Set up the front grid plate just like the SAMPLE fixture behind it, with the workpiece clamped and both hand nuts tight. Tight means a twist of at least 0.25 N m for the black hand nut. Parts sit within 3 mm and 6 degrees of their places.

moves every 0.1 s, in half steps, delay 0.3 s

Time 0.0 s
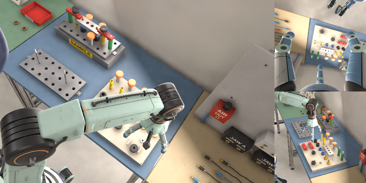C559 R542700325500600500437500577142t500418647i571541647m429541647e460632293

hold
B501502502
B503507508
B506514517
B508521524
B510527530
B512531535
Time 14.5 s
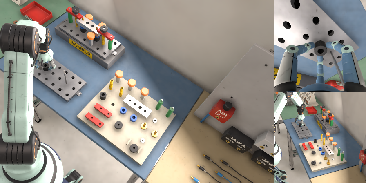C559 R418782443492600502412492547040t500472646i525514646m476514646e430657380

R503446498
R514420492500502500500i499500500
R527408486500504497500
R544406479500504497500
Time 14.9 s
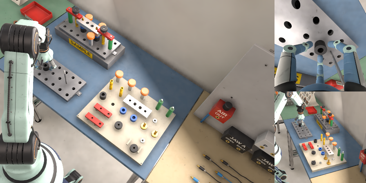C559 R418780443492600502412492547047t500468646i528516646m473516647e431656379

R560416470499504496500
R576438461499506496500
R589454457501508494500
R597470454500510493500
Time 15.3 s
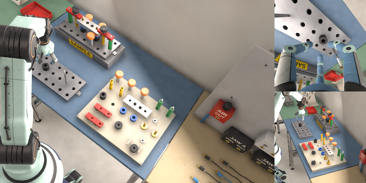C559 R424761440493600504413492549047t500468646i527516646m473515647e433646367

R599484452499510491500
R600494451499510491500
R600498451500510493500
R600498451500510493500
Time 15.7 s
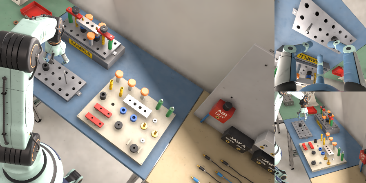C559 R439750432496600505415494553047t500468646i527516646m473515647e438640355

R600500451499510491500
R599508452499510491500
R598518455499508491500
R594532456499508491500
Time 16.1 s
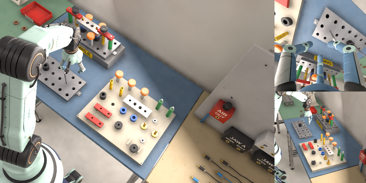C559 R464749420502600505420499560047t500468646i527516646m473515647e442637347

R586550459500508493500
R572570467500508493500
R558586474
R536588485499502496500
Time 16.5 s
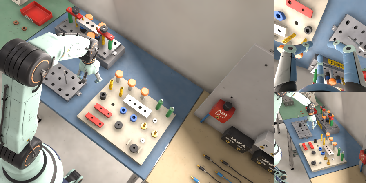C559 R485752410508600504424503565047t500468646i527516646m473515647e447637345

R517582493
R504566499
R500544500
R500530500
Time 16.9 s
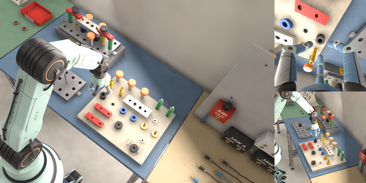C559 R497766404510599504427505568047t500468646i527516646m473515647e456643352

R500520500
R500510500
hold
R500500500500502500500
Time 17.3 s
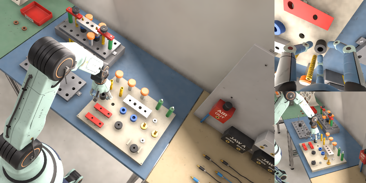C559 R498780403511599504427506568047t500468646i527516646m473515647e460647358

hold
hold
Rt500504501i497498501m505497500
hold
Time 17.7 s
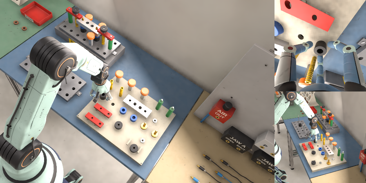C559 R498781403512599504427506568047t500468646i527516646m473515647e461648359

Rt500504500i496497500m505497500
Rt500506500i495497500m505497500
Rt500506500i495497500m505497500
Rt500505500i495497500m505497500
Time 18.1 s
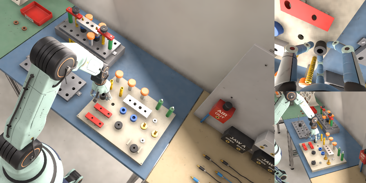C559 R498781403512599504427506568041t500471647i525515647m476514647e461648359

Rt500502499i498499499m502499499
Rt500508496i489494494m511494494
Rt500516493i480489489m520489489
Rt500520491i475486486m525486485
hold
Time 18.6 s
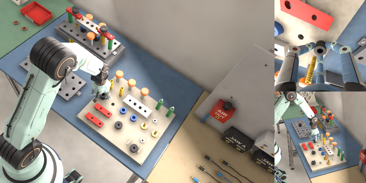C559 R498781403512599504427506568032t500476647i521512648m480511648e461648359

Rt500518491
hold
R500494500
R500488500
R500480500
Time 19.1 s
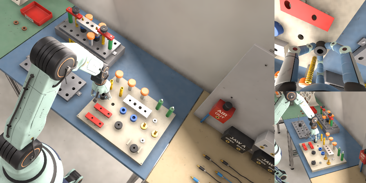C559 R498781403512599504427506568028t500478646i520511646m481511646e461648359

R500474500
R500476500
R500482500
R498490501
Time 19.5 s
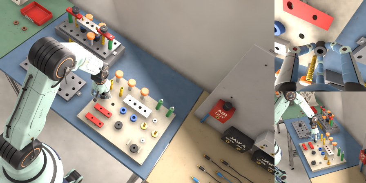C559 R498779403512599504427506568028t500479646i520511646m481511646e460647358

hold
R500500500
hold
Ri476488487m524485485
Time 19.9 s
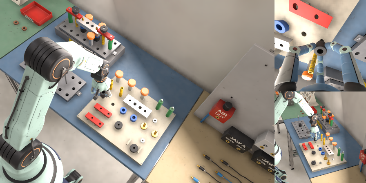C559 R498775403512599504427506568028t500479646i520511646m481511646e458645356

hold
R497488500
R496464501
R488438504500502500500
R475418510500506500500
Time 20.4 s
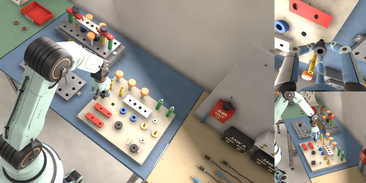C559 R498775403512599504427506568028t500479646i520512646m481511646e458645356

R460414516500510500500
R446414521498514501500
R437422525498516501500
R429430528498518501500
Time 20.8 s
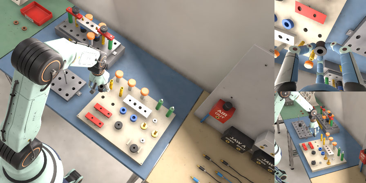C559 R494760405512599504429506571028t500479646i519512646m481511646e453640349

R423438530500518503500
R418442533500520503500
R417450534500522503500
R410454536500522503500
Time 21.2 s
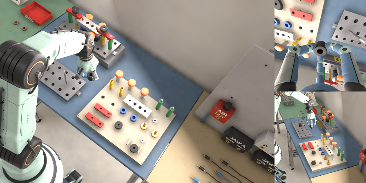C559 R480744411512599501439507579028t500479646i519512646m481511646e444635342

R409468537500522500500
R406490540500524500500
R413522537500522503500
R424554531500518503500
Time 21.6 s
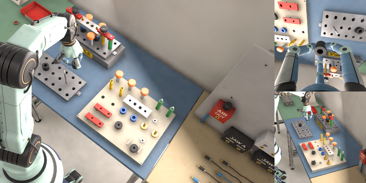C559 R461733418512599499452506587028t500479646i519512646m481511646e439634340

R442580526500514503500
R461592518501510502500
R474602511501508502500
R483602507
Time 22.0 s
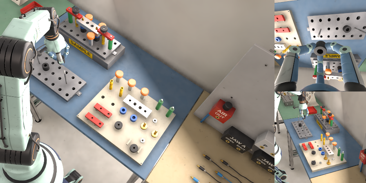C559 R445738425512599497465507593028t500479646i519512646m481511646e436636348

R489596505501502502500
R494582502
R498564501i476488487m525486485
R500544500
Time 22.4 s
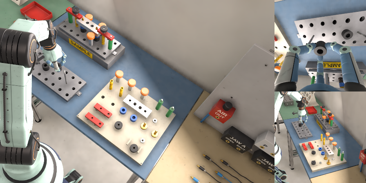C559 R438761428511599496470507595028t500479646i519512646m481511646e435643361

R500528500
R500512500
hold
hold
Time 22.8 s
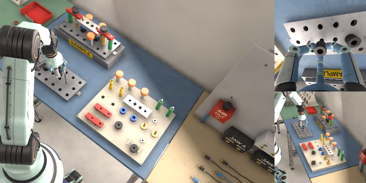C559 R438774428510599496471507595028t500479646i519512646m481511646e435648369

R499500498
R499504498503500500500
R499512498
R502518499
R500520500
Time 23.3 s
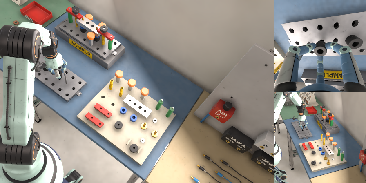C559 R438775428510599497471506595028t500479646i519512646m481511646e435649370

R500516500
R500514500
R500514500
R500512500
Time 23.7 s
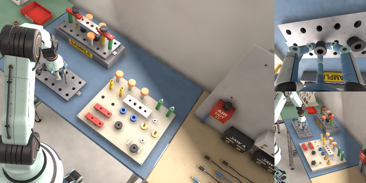C559 R438779428510599498471505595028t500479646i519512646m481511646e435650372

R500508500
hold
hold
Rt500509497i487494495m514493494
